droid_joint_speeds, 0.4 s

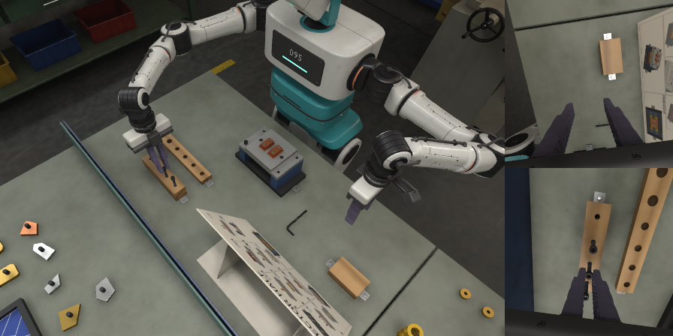R joints 89 19 -84 57 94 -88 -52, 600 -105 99, 1 18 -98, -100 0 -1, 12. L joints 90 88 -67 118 101 -110 -58, 330 418 191, 0 0 -100, 100 0 0, 53. Torso joints 360. Base. Camera 820 542 983, -39 -42 -82, -74 67 1

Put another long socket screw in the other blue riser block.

[0.10, -0.02, 0.05, -0.03, 0.03, -0.12, 0.01, 1.00, 0.00, 0.00, 0.00, 0.00, 0.00, 0.00, 0.00, 0.59, 0.000, 0.000, 0.000, 0.000]
